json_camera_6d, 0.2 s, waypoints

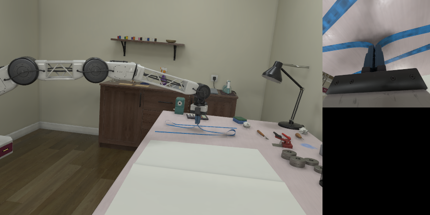R 222 86 1752, -8 98 20, 94 13 -31, 2. Camera 1245, 8 -98 -20
{"arm": {"position": [0.222, 0.086, 1.752], "rotation": [0.329, -0.161, 0.931, 0.941, 0.135, -0.309], "gripper": 0.002}}

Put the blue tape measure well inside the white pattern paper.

{"arm": {"position": [0.223, 0.058, 1.737], "rotation": [0.328, -0.160, 0.931, 0.941, 0.135, -0.309], "gripper": 0.004}}
